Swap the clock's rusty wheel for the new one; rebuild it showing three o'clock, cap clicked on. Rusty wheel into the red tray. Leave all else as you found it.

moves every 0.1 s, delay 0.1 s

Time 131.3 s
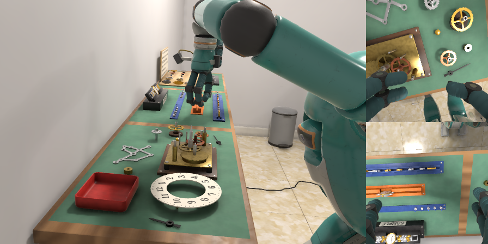C517 R531533558500600500493500400126t500425646i512574647m488574647e589503597 L515552473500600500531500595049t500533630i512468631m488468632e528501401

L495502474500458500500
L496512477499463500500
L496522482499470500500e503503483
L497531487500479500500e500507488
L499535493500488500500e497511493
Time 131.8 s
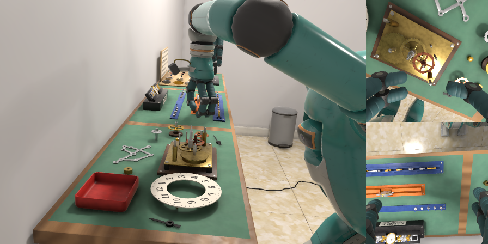C517 R531533558499600500493500400126t500425646i512574647m488574647e589503597 L513558461500600500464500593049t500533630i512467631m488468632e531500389

L500535497500495500500e495513497
L500531499500498500500
L500525500
L500517500
L500510500
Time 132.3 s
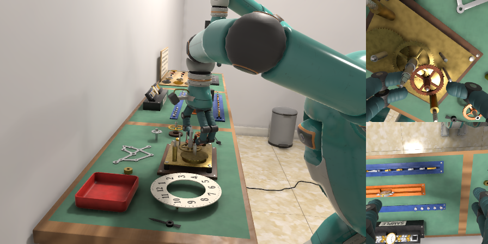C517 R531533558500600500493500400126t500425646i512574647m488574647e589503597 L513574459500600500456500590049t500533630i512467631m488468632e528506387

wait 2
Li500500501
hold
Lt500496499i500505500m500505499
hold
Li500505500
